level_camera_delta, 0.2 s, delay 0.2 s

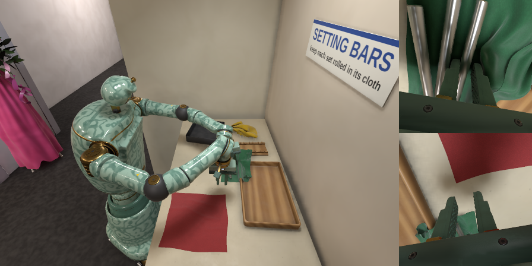R 64 700 609, 0 100 1, -100 -1 9, 24. L 143 768 802, 23 97 -2, 97 -23 3, 18. Base. Camera 786, -3 57 82, 100 5 0

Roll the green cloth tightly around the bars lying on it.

R506506527500498500500 L495484502 B500500500
